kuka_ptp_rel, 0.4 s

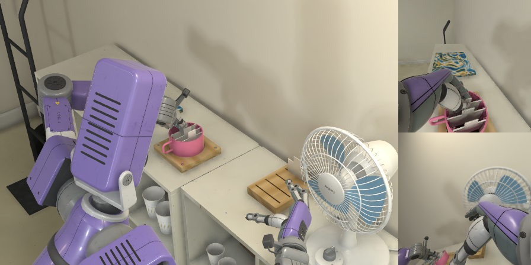R joints 42 52 10 131 -76 46 -133, 426 -132 1180, -5 98 -20, 95 10 28, 96, tips 15 -12 123, 21 106 124, 4 106 125, -13 107 122. L joints -8 104 31 121 -129 87 -23, 495 452 1012, 59 3 -81, 16 -98 8, 0, tips 14 -41 124, 23 -53 125, 6 -54 124, -10 -43 55. Torso joints 403. Camera -196 -1050 2168, 36 73 -58, 88 -48 -5

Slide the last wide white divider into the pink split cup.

R: PTP_REL {A1 0.05, A2 0.00, A3 -0.07, A4 -0.02, A5 -0.03, A6 -0.01, A7 0.01}
L: PTP_REL {A1 -0.03, A2 -0.83, A3 -0.37, A4 0.03, A5 -0.61, A6 -1.05, A7 -0.42}
